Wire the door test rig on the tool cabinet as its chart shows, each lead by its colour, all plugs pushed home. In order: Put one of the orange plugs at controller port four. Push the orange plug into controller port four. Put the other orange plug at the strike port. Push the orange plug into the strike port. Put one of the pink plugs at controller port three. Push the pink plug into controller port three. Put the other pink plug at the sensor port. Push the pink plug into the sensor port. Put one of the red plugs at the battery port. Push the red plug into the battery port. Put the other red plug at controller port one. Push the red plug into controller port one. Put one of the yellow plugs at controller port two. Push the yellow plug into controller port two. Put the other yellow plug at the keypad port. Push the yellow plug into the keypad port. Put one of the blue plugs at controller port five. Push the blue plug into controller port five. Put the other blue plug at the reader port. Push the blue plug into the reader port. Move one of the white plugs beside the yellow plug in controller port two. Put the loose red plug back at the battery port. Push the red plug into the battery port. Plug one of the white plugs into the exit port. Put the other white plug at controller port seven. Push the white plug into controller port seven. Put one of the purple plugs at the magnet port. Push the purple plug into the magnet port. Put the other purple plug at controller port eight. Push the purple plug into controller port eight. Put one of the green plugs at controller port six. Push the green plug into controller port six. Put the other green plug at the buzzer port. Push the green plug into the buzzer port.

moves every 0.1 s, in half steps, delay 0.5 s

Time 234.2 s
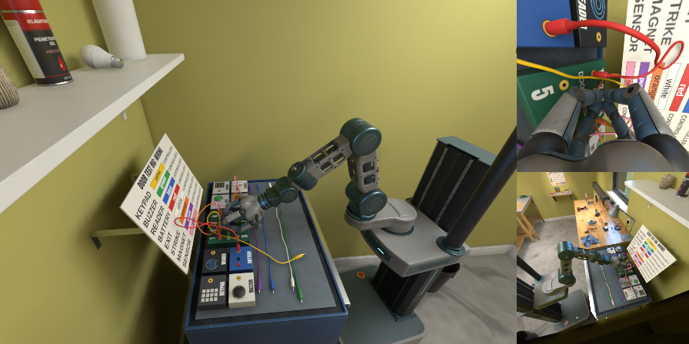C533 R468659405416553492456440567004t500489658i514500655m500512656r488500658e579579420

hold
R500504500
R500506500
R500506500
R500508500
R500508500
R500510500
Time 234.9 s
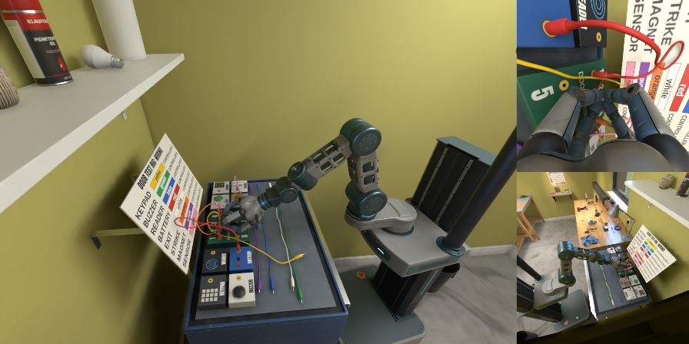C533 R468659405416553492456440567004t500489658i514500655m500512656r488500658e579580420

R500510500
R500510500
R500508500
hold
hold
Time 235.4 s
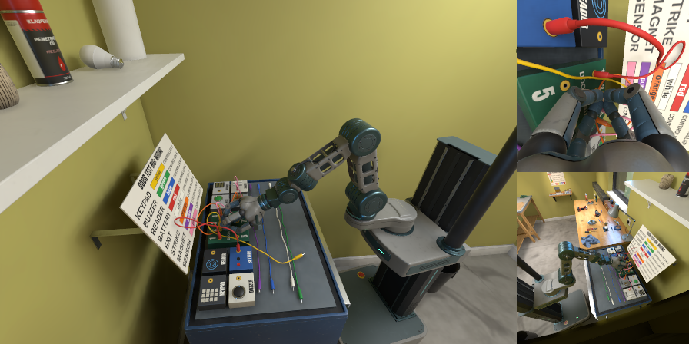C533 R468660405415553492456440567004t500489658i514500655m500512656r488500658e578580419

hold
R500500500
R500496500
R500494500
hold
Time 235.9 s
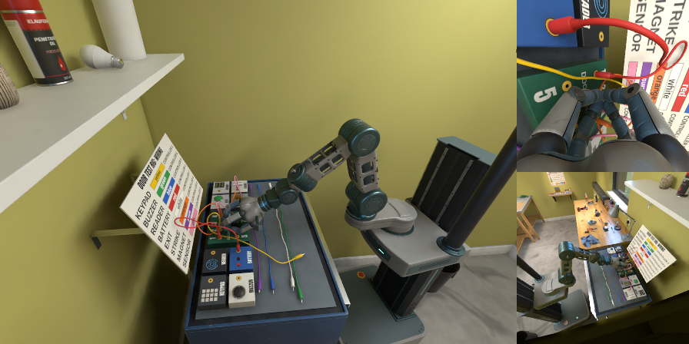C533 R468661405415552492456440567004t500489658i514500655m500512656r488500658e578580419

hold
hold
hold
R500502500
R500506500
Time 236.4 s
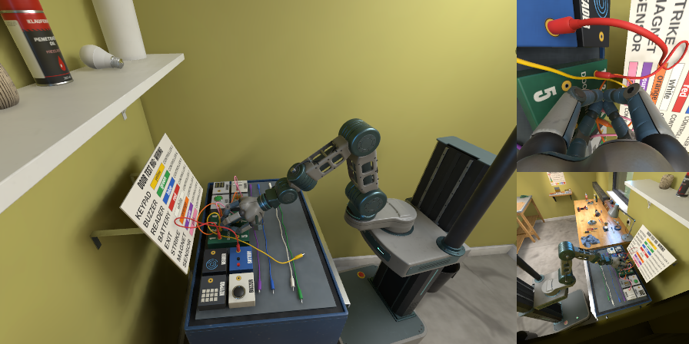C533 R468661405416554492456440567004t500489658i514500655m500512656r488500658e578580419

R502508499
R502510499
hold
hold
Rt500501500i488500494m500488494r501500500
R500504500t500501500i499500500m500501500r501500500
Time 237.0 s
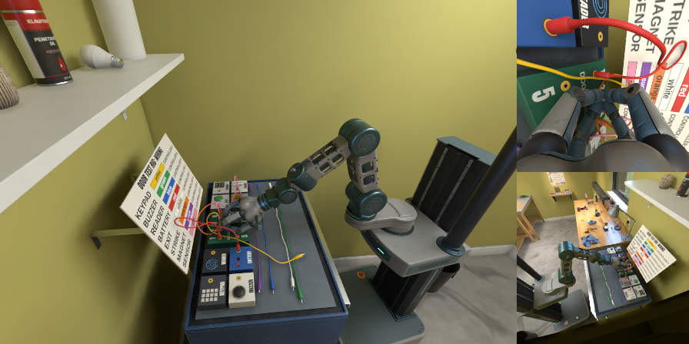C533 R468660405416553492456440567004t500489658i514500655m500512656r488500658e578580419

Rt500498500i502500500m500502500r498500500
R500502500t500496500i505500500m500504500r496500500
R502494499t500488499i512500500m500511500r488500499
R502486499499500498500t500488499i511500501m500510501r488500499
R500488500499500490500i506500501r491500499
R494490502501500481500i502500502m500504501
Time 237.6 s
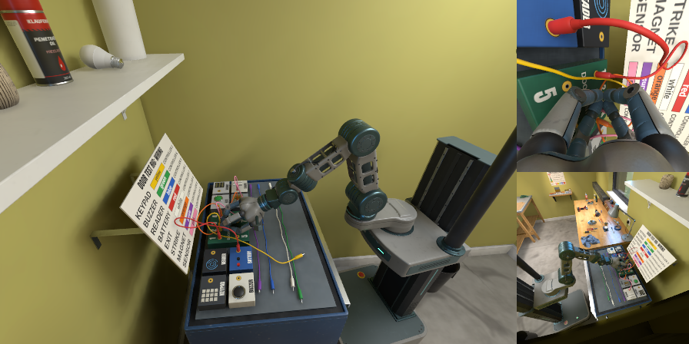C533 R468661405416553492456440567005t500488659i514500656m500513656r488500659e578580419

R490492501504500470500t500499500i500500501r499500500
R485494498503500460500
R481496497503500451500
R477500500504500449500
R481504499504500455500
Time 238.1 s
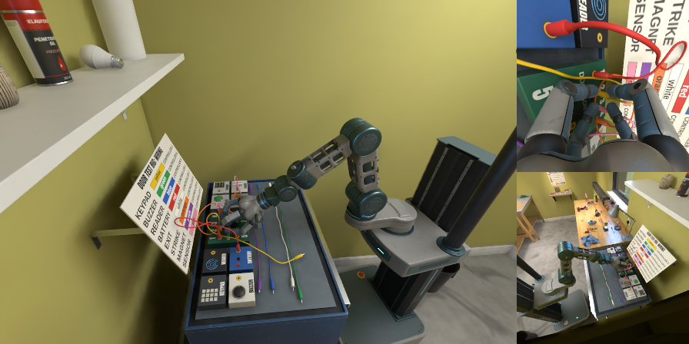C533 R468659405418557492453442567029t500475658i524500656m500523657r476500658e579579420

R487508497503500466500
R494506500501500481500
hold
Rm500501500
hold
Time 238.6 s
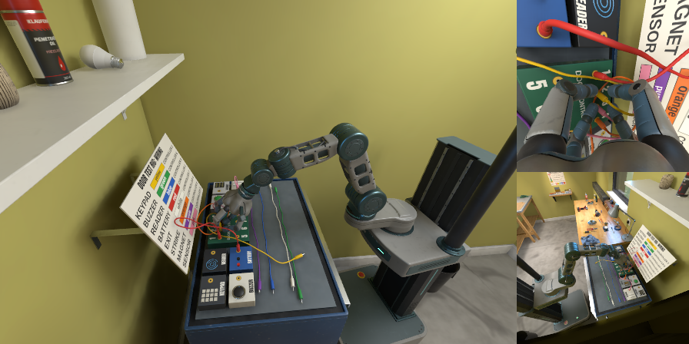C533 R465659405446584495434462565030t500475658i525500657m500524657r475500658e570583419

hold
Rt500505500i496500500m500496500r506500500
hold
Rt500505500i496500500m500496500r506500500
Rt500505500i495500500m500495500r506500500
Rt500505500r506500500
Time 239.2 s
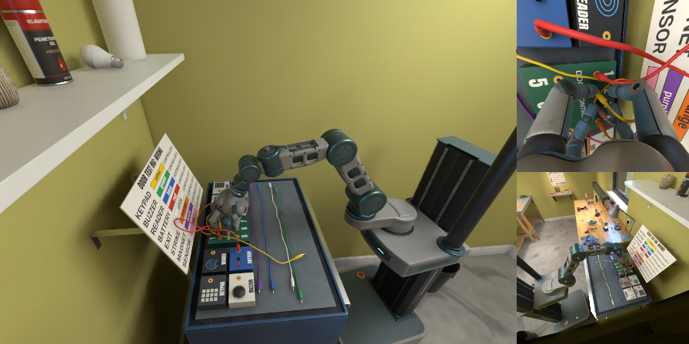C533 R464660405456590496430469564031t500475658i524500657m500524657r475500658e562588418

Rt500505500i495500500m500496500r506500500
Rt500506500i495500500m500495500r506500500
Rt500506500i495500500m500495500r506500500
Rt500504500i498500500m500495500r501500499
Rt500507497i491500496m500492496r510500495
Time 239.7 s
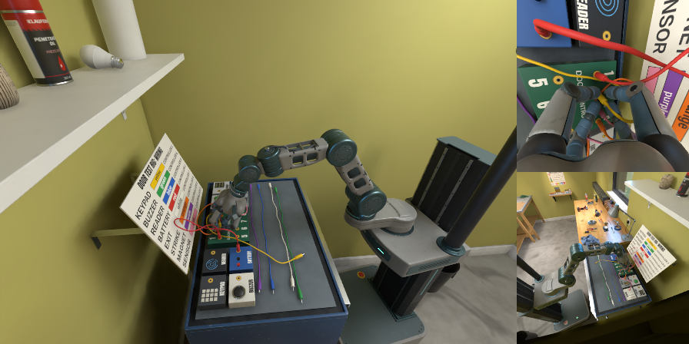C533 R464660405456590496430469564019t500482658i519500657m500519657r483500658e562588418

Rt500519489i473500484m500475484r528500482
R498502501t500528480i460500470m500461470r541500468
Rt500530478i458500465m500459466r543500463
R496500499500500500500r543500464
Ri459500466
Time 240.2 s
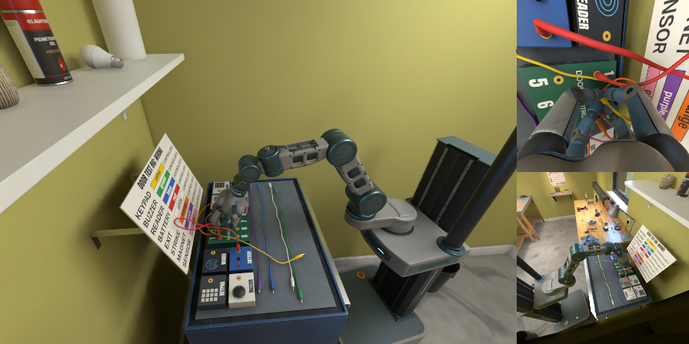C533 R464660405456590496430469564009t500487659i516500658m500515658r487500659e562588418

Rr542500464
hold
R498500499
hold
R498504499
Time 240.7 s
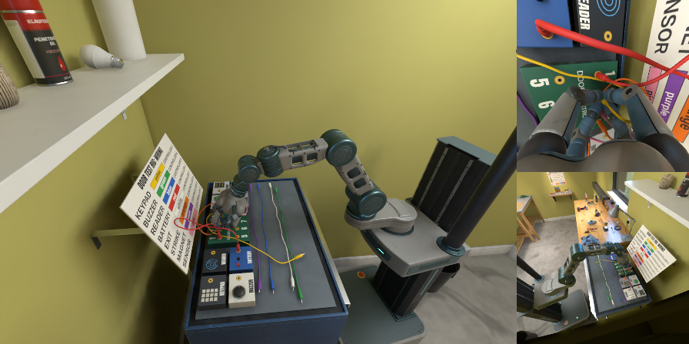C533 R464660405457590496430470564004t500490657i513500657m500513657r490500657e562588418

R498506499
R498510499
R496512499
R496516499
R496520499
R494524500
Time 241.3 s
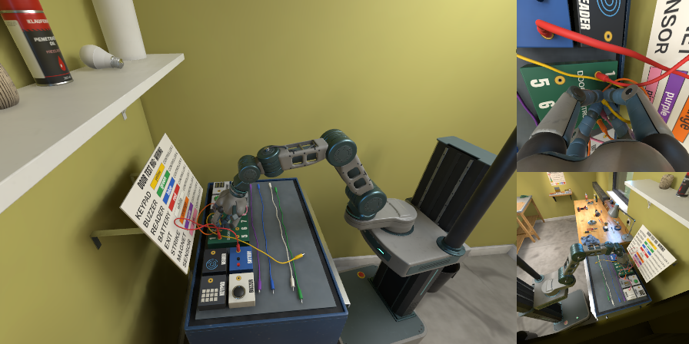C533 R464660405457590496430470564004t500490657i513500657m500513657r490500657e562588418

R494526500
R494530500
R494530500
R494532500
R496504499
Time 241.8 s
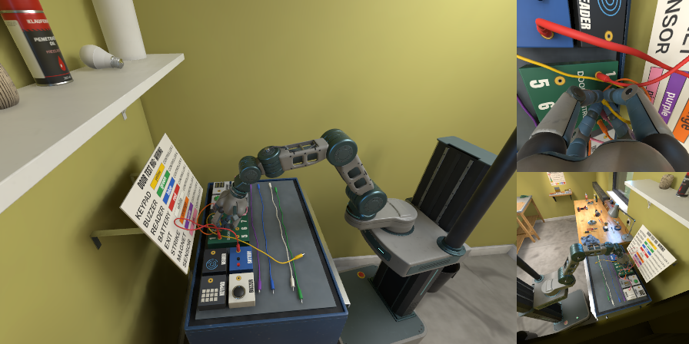C533 R464661405456590496430469564004t500490657i513500657m500513657r490500657e562588418

hold
R494504500
hold
hold
hold
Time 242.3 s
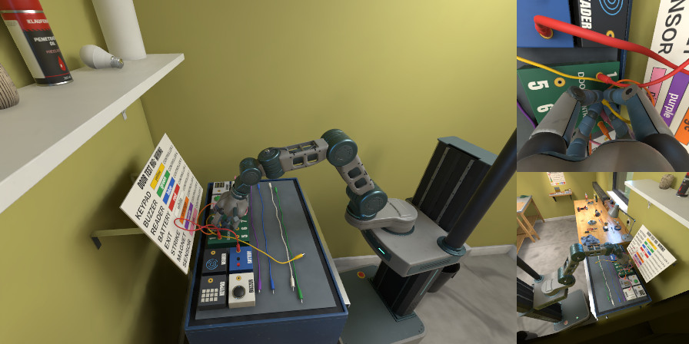C533 R464662405456590496430469564004t500490657i513500657m500513657r490500657e562588418

R498502501500500500500
hold
hold
hold
R500500500500500500500
hold
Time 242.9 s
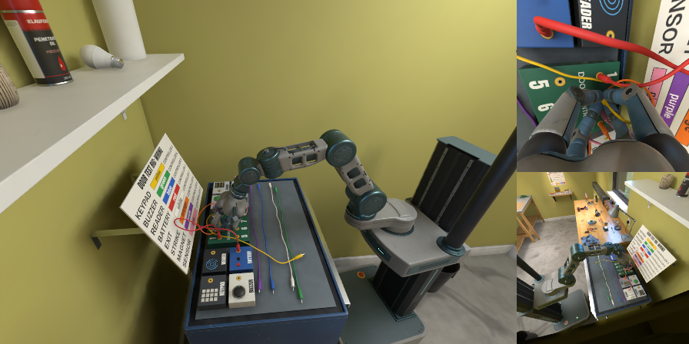C533 R464662405457590496430470564004t500490657i513500657m500513657r490500657e562588418

hold
hold
Rt500528480i460500467m500461468r541500466
Rt500519487i470500478m500471479r530500478
Rt500502496i491500493m500491493r507500493
Rt500492500i505500500m500505500r492500500
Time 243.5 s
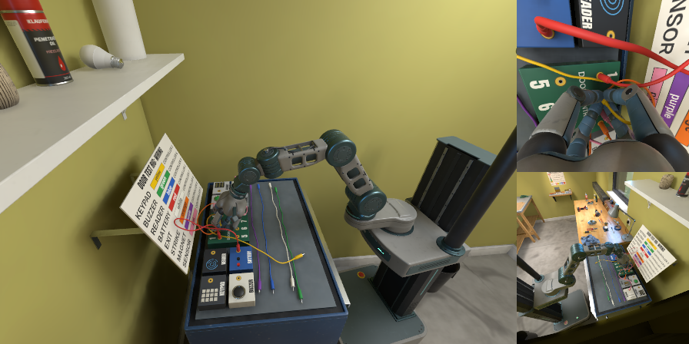C533 R464662405458591496430470564004t500490657i513500657m500513657r490500657e562588418

Rt500491501i507500500m500507501r490500500
Rt500491502i507500501m500507501r490500501
Rt500496501i505500501m500506501r494500501
Ri504500501m500505501
Rt500501500r499500501
hold
Ri501500500
R498500501m500501501
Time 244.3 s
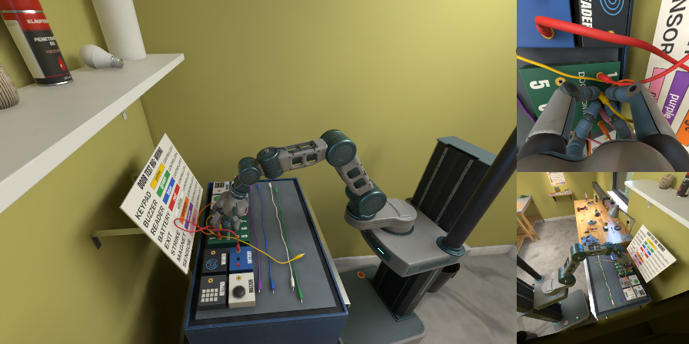C533 R464662405457590496430470564020t500480657i519500657m500519657r481500657e562588418

R498496501i499500500
R504482501m500500501
R517466501i499500500
R534452501i499500500m500499500r501500500
R550448501501498498500i499500500m500498499
R572454496502494491500
R590462494503490487500
R603470490502488485500
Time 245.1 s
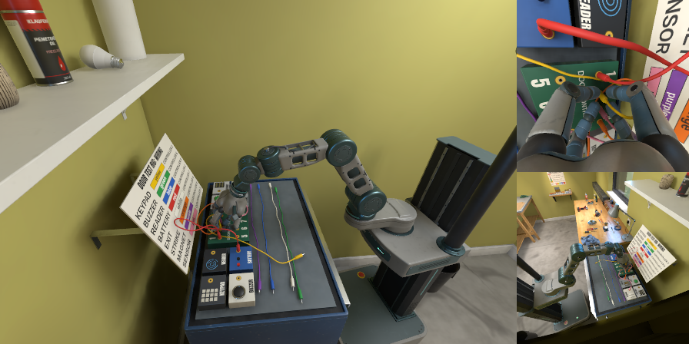C533 R465659405457590496430470564023t500480657i521500658m500522658r480500658e562588418

R610480484503484482500
R608494472504480484500
R605506460504478486500
R603516452507476488500
R602522449506474486500
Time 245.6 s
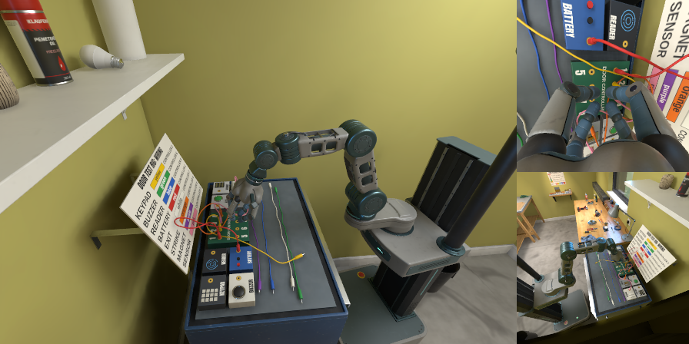C533 R483648405462593495425473560021t500480657i520500658m500520658r481500658e576581420

R595530446509476479500
R584538452509478473500
R563546459510482468500
R544548473510488468500
R523536485507494479500
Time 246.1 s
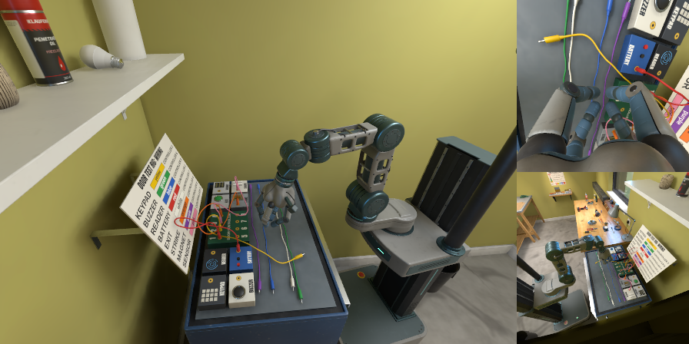C533 R511648396474596494412479544021t500480657i520500658m500520658r481500658e595576420

R509522493502498491500
hold
hold
hold
R500500500
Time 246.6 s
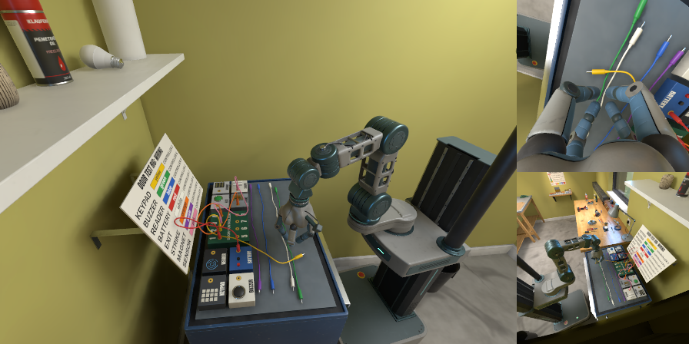C533 R529659386498600499404498528021t500480657i520500658m500520658r481500658e596576416

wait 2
R506508490
R513518480501502498500
R520530469
R522536467
R514534477
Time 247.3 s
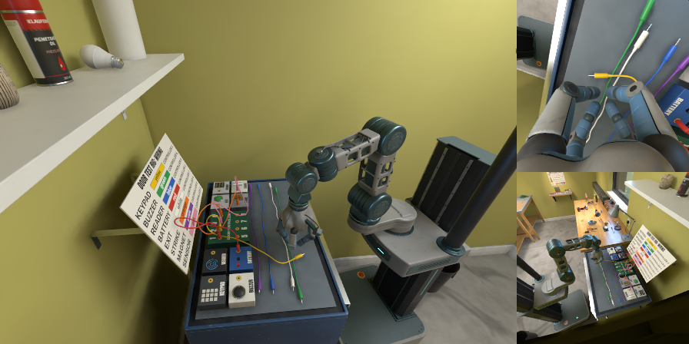C533 R530660386499600500404500528021t500480657i520500658m500520658r481500658e594577415

R507528490500502500500
R502520499
R499512502
R499506504
R497502505
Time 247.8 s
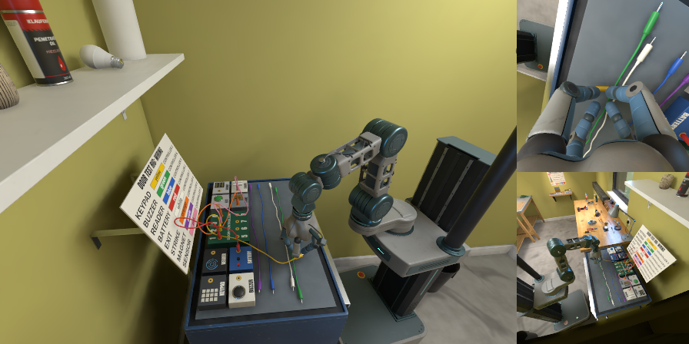C533 R533666380501600500404500529021t500480657i520500658m500520658r481500658e593577412

hold
hold
hold
hold
Rt500505500i495500500m500496500r505500500
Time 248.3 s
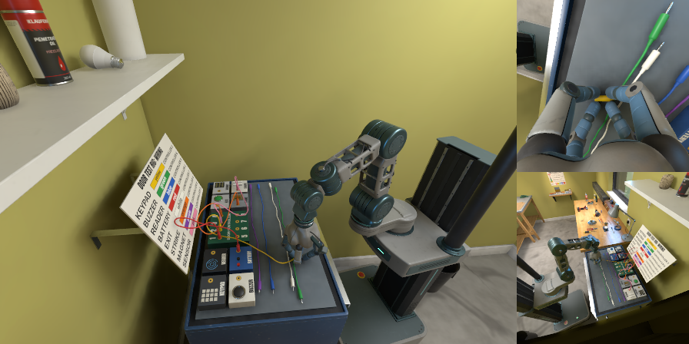C533 R534671379501600500405500530021t500480657i520500658m500520657r481500658e592577410

hold
Rt500505500i495500500m500496500r505500500
Rt500501499i498500499m500499499r502500499
R500502500t500505497i492500495m500493496r508500495
Rt500506497i490500495m500491496r510500495
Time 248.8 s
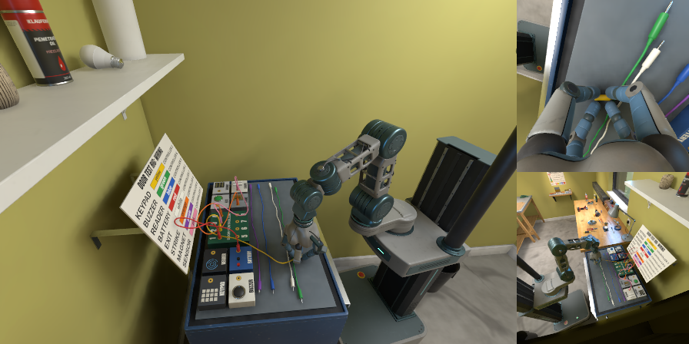C533 R534671380501600500405500530020t500480657i520500658m500519657r481500658e592577410

Rm500493497r508500496
Rm500495498r507500498
Rt500504498i493500497m500493497r508500497
Rt500505498i492500496m500492497r509500496
Ri490500496m500491496r510500495
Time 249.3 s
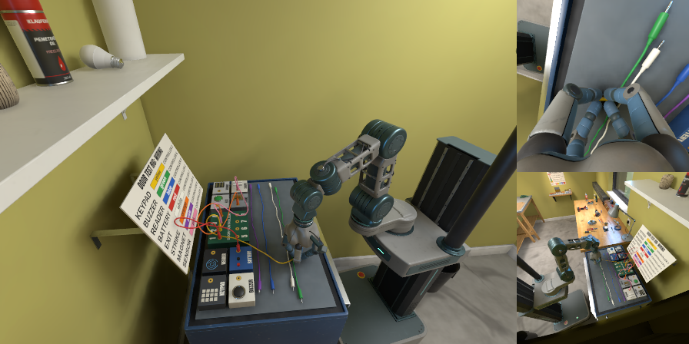C533 R534671380501600500405500530009t500486656i514500656m500514656r486500656e592577410

R500500500t500507497i489500495m500490495r511500494
Rt500507496i488500494m500489494r512500493
R500498500t500508496i487500493m500488494r514500493
R500496500t500509495i486500492m500487492r515500492
Rt500510495i485500491m500485492r516500491
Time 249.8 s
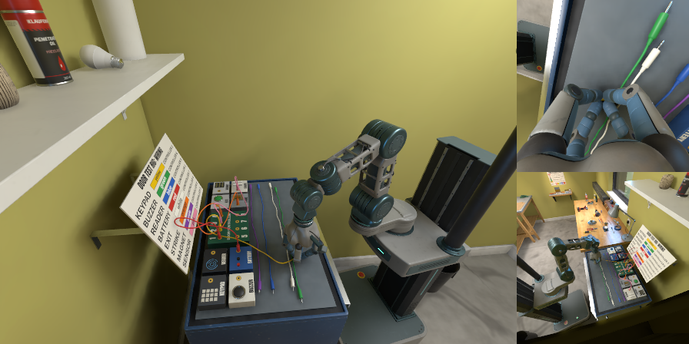C533 R534671380501600500405500530007t500487656i513500656m500513656r487500657e592577410

Rt500510494i483500490m500484491r517500490
Rt500511494m500483490r518500489
Rt500512493i481500488m500482489r519500488
Rt500513493i480500488m500481489r520500488
R500496500i479500487m500480488r521500487
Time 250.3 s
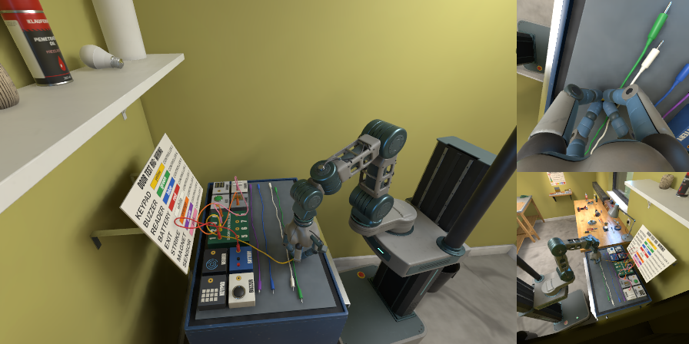C533 R534670380501600500405500530007t500487656i513500657m500513656r487500657e592577411

R498490501t500514492i478500486m500479487r522500486
R497476503499500502500t500515491i477500485m500478486r523500485
R492458508496500509500t500516491i476500484m500477485r525500484
R485438514494500516500t500516490i475500483m500476484r526500483
R481422520493500521500t500517490i474500483m500475483r527500482
R474414520492500523500t500518489i473500481m500474482r528500481
R472410518492502523500i472500480m500473481r528500480
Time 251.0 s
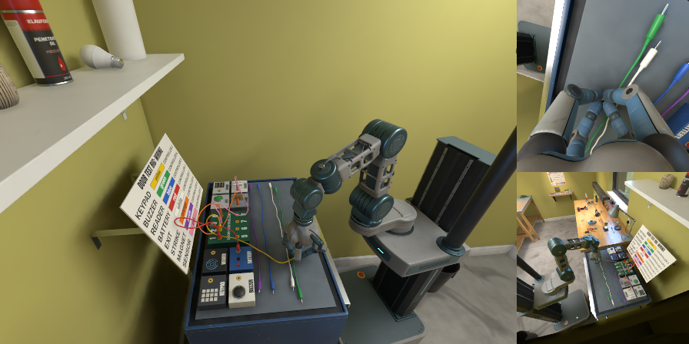C533 R534669380500600500404500530007t500487656i513500656m500513656r487500657e592577411

R467412517492504523500t500519488i471500480m500472480r529500479
R460414513492504523500t500520487i470500478m500471479r530500478
R457416510494506522500i469500478m500470478r531500477
R455416509493508521500t500521486i468500476m500469477r532500476
R454416507491508521500t500522486i467500476m500468476r533500475
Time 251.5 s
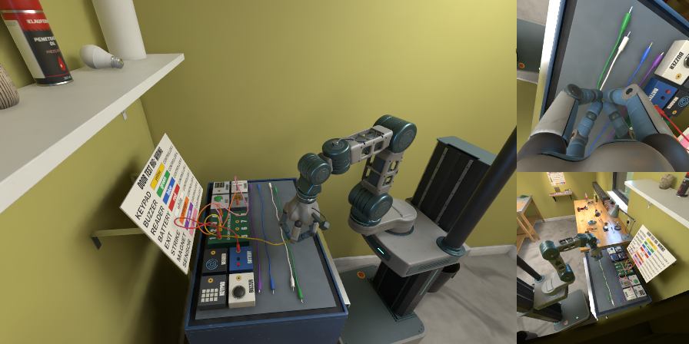C533 R528650384484598494406486530007t500487656i513500656m500513656r487500657e603576417

R452418507491508521500t500522485i466500474m500467475r534500474
R449420502489510522500
R444424493489510522500t500524484i465500472m500465473r536500472
R440432488488512522500
R439440482485512521500t500525483i463500470m500464471r537500470
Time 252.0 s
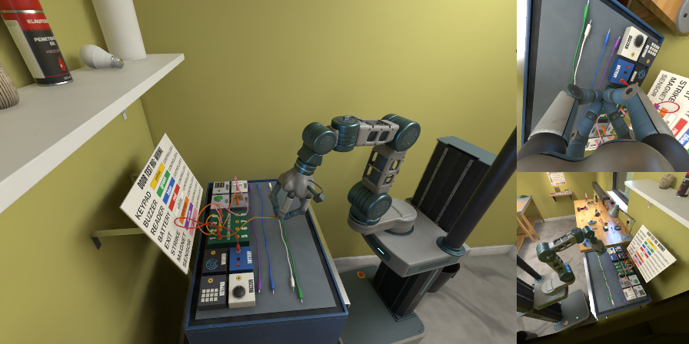C533 R517627386464593488412470537007t500487656i513500656m500513656r487500657e607576420

R448450484488510516500t500526482i462500469m500463470r538500469
R461464488491506513500i462500468m500462469r539500468
R477480492494504510500
hold
R498498501
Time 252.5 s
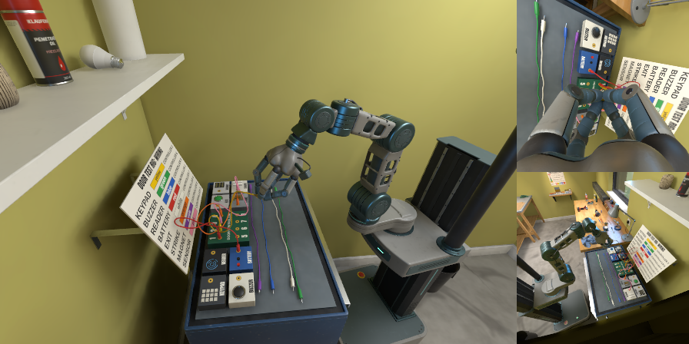C533 R502606385446583483423459548007t500487656i513500656m500513656r487500657e602576419

hold
hold
R494504487501502502500
R486512473502506506500
R475522449503508512500
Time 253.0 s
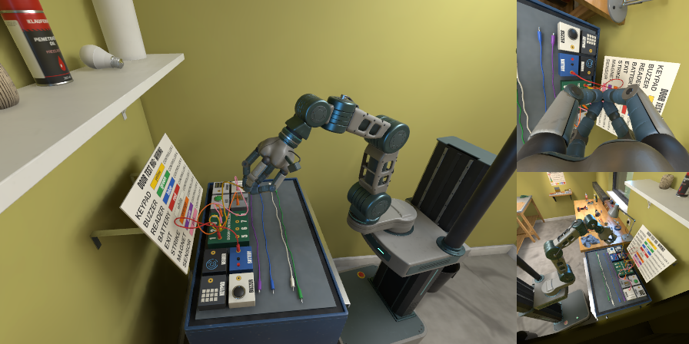C533 R495600382439577481428457554007t500487656i513500656m500513656r487500657e597576417

R468528432505512517500
R462534423505514519500
R458538423505514519500
R451546435502512520500
R444554449499510519500
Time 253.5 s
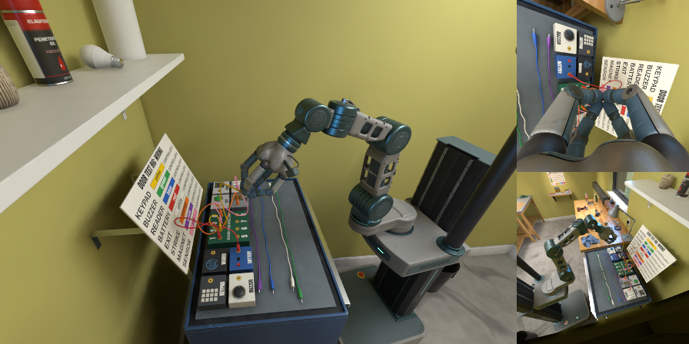C533 R492601379437575483431454556007t500487656i513500656m500513656r487500657e597576414

R440562463497506518500
R436568470494504516500
R438572478494504514500
R441576483493504512500
R449578487495502512500
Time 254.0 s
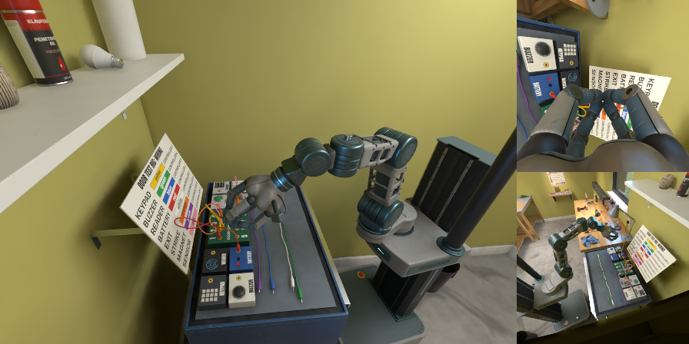C533 R481611360424564492445443562007t500487656i513500656m500513656r487500657e593578398

R459582493496500509500
R466582499
R474582503499500504500
R487576504
R501566502
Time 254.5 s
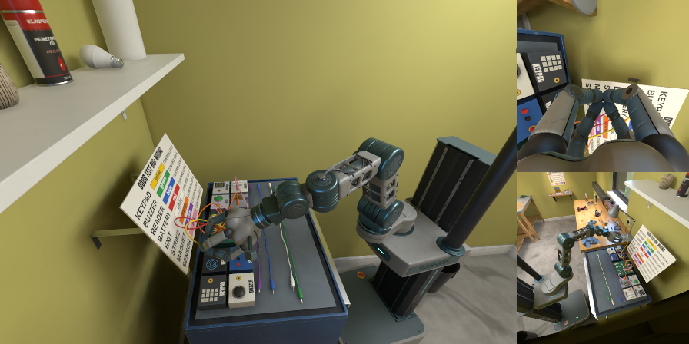C533 R465629354417555493455440567007t500487656i513500656m500513656r487500657e582583391

R513550503501498502500
R517538501
R513526503
R509516502
hold
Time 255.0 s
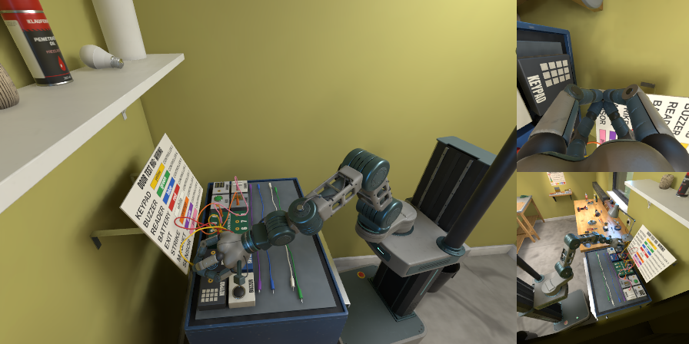C533 R458650353414551493458439567007t500487656i513500656m500513656r487500657e573589387

hold
hold
hold
hold
R502502499498500501500
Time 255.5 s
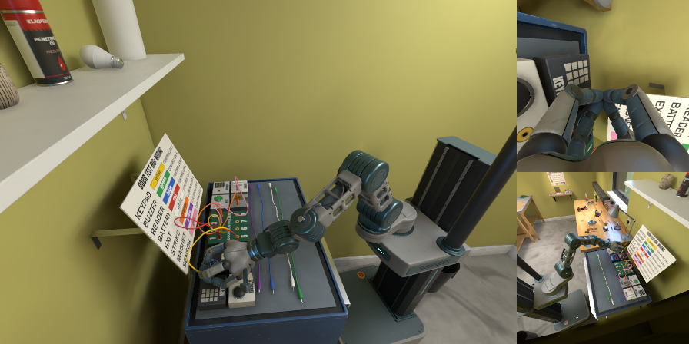C533 R461658354414550492458439567007t500487656i513500656m500513656r487500657e572589386

R504506499
R506510500
R506510500
R506510500
R504508501
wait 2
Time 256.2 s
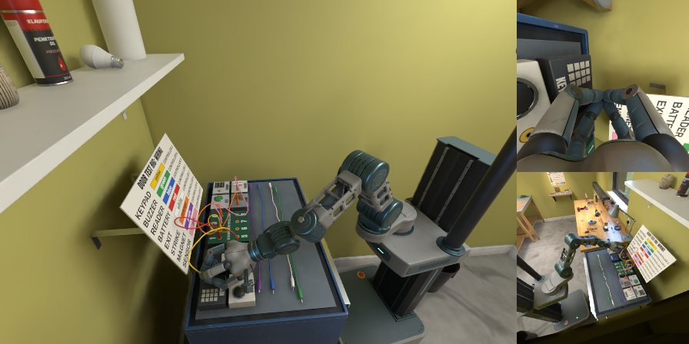C533 R462659353414550492458439567007t500487656i513500656m500513656r487500657e572589386

Rt500507496i461500468r520500487
Rt500495500i474500483m500475483r493500500
Rt500493500
R502502499t500492500r493500500
Rt500498501r494500501
Rt500503500r500500501
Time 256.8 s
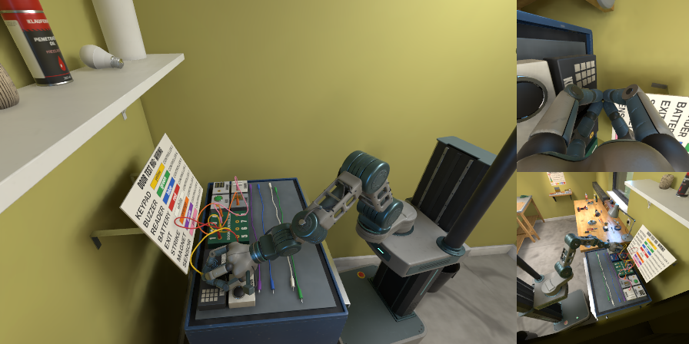C533 R463660354414550492458439567007t500487656i513500656m500513656r487500657e572590385

hold
hold
hold
hold
hold
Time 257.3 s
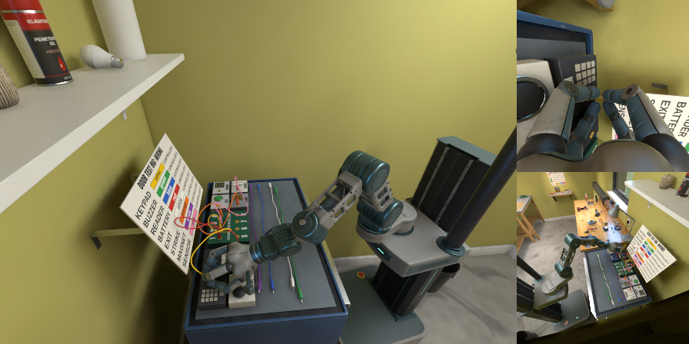C533 R463660354414550492458439567013t500481656i513500657m500513656r480500657e573590385

hold
hold
hold
hold
hold
hold
